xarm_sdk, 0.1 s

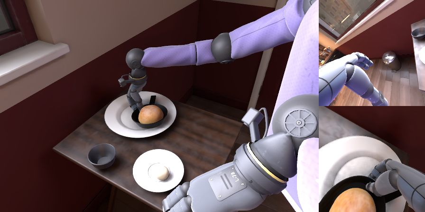R 428 -552 807, -25 50 -83, 34 -76 -56, 0, tips 17 35 105, 26 50 107, 7 50 107. L 413 -26 1010, 0 0 -100, -100 0 0, 83, tips 17 11 104, 26 -92 107, 7 -92 107. Camera 515 132 1364, -18 -76 -62, -97 24 -2
right.set_servo_cartesian([427.8, -552.4, 807.3, -146.1, 1.4, 25.0])
right.set_gripper_position(0)
right.move_thumb(17.0, 35.0, 105.2)
right.move_index(26.3, 50.5, 106.5)
right.move_middle(7.2, 50.5, 106.5)
left.set_servo_cartesian([413.2, -26.0, 1010.0, 179.8, 0.1, -89.9])
left.set_gripper_position(850)
left.move_thumb(16.8, 10.8, 104.2)
left.move_index(26.3, -91.8, 106.6)
left.move_middle(7.2, -91.8, 106.6)

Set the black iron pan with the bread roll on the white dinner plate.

right.set_servo_cartesian([427.5, -552.5, 807.8, -146.0, 1.4, 25.0])
right.set_gripper_position(82)
right.move_thumb(17.0, 29.0, 105.2)
right.move_index(26.3, 54.5, 105.5)
right.move_middle(7.2, 54.5, 105.5)
left.set_servo_cartesian([413.1, -26.0, 1010.1, 179.9, 0.0, -90.0])
